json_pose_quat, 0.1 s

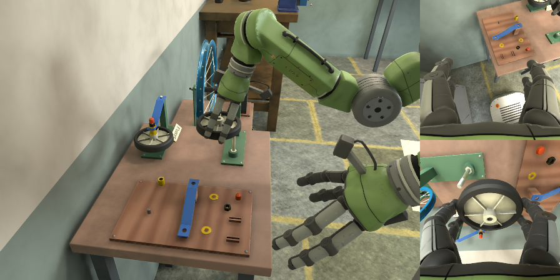R 517 -207 909, 31 0 -95, 2 100 0, 107, tips 19 -61 148, 18 61 148, -18 61 148, -18 -61 148. L 341 133 957, 69 -17 -70, -29 -96 -5, 126, tips 18 74 147, 18 -74 147, -18 -74 147, -18 74 147. Base. Camera 420 490 1333, 14 -82 -56, -99 -17 -1
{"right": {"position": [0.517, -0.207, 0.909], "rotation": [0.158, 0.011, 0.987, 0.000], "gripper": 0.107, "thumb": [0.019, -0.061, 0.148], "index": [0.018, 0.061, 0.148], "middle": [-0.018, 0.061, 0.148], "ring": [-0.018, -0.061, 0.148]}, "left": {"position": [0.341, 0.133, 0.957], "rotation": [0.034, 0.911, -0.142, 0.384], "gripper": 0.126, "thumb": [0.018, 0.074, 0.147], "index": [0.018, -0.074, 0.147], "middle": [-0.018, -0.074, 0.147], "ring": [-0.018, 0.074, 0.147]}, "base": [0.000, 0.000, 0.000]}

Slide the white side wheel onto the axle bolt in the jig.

{"right": {"position": [0.492, -0.245, 0.918], "rotation": [0.155, 0.011, 0.988, -0.002], "gripper": 0.092, "thumb": [0.018, -0.044, 0.150], "index": [0.018, 0.034, 0.150], "middle": [-0.018, 0.034, 0.150], "ring": [-0.018, -0.033, 0.150]}, "left": {"rotation": [0.033, 0.911, -0.142, 0.385]}}
